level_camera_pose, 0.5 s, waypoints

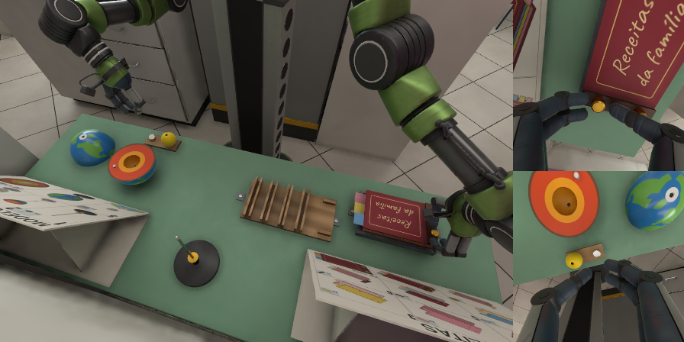R -353 507 545, 0 100 0, -89 0 45, 17, tips 0 -18 145, 12 16 146, -12 16 146. L 410 604 216, 0 100 0, 9 0 100, 25, tips 0 22 130, 12 -21 131, -12 -21 131. Base. Camera 653, -1 83 55, 100 1 0
R412627386500600500411500545017t500500500i500500500m500500500 L603651304500600500509500600025t500500500i500500500m500500500 B500500500

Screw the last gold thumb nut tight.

L602650304499600500411499545025
